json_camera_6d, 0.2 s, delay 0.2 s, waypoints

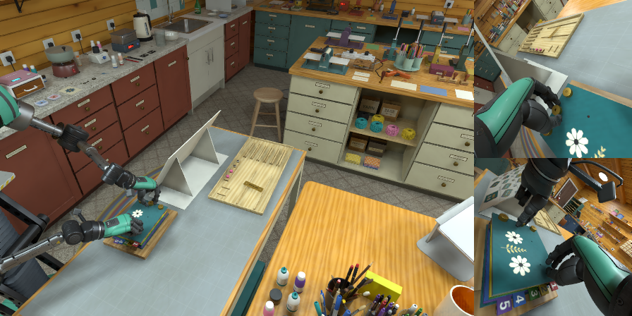R -368 268 1109, 35 58 73, 76 -64 14, 2, tips 15 39 124, 23 56 126, 6 56 126, -10 40 66, -21 39 60. L -345 175 1230, -1 78 63, -80 37 -48, 17, tips 14 -27 124, 24 -58 126, 7 -60 126, -10 -40 61, -21 -40 55. Base. Camera 977, 1 -79 -61
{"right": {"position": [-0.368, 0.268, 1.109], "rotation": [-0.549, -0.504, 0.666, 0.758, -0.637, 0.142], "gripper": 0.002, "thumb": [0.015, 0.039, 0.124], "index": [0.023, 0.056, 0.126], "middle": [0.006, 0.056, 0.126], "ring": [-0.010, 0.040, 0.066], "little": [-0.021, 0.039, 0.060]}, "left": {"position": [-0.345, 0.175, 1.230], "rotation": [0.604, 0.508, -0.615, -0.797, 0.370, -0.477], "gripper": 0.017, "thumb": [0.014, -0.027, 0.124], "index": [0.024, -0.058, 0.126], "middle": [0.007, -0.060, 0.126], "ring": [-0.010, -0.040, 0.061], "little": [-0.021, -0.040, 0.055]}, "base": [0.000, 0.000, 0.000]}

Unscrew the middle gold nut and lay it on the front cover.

{"right": {"position": [-0.368, 0.275, 1.113], "rotation": [-0.546, -0.510, 0.665, 0.766, -0.625, 0.150], "gripper": 0.016, "thumb": [0.014, 0.026, 0.127], "index": [0.023, 0.055, 0.125], "middle": [0.006, 0.055, 0.126], "ring": [-0.010, 0.041, 0.066], "little": [-0.021, 0.038, 0.059]}, "left": {"position": [-0.344, 0.176, 1.230], "rotation": [0.133, 0.619, -0.774, -0.991, 0.072, -0.112], "gripper": 0.001, "thumb": [0.015, -0.029, 0.124], "index": [0.024, -0.053, 0.125], "middle": [0.007, -0.059, 0.126], "ring": [-0.010, -0.040, 0.066], "little": [-0.021, -0.040, 0.059]}, "base": [0.000, 0.000, 0.001]}
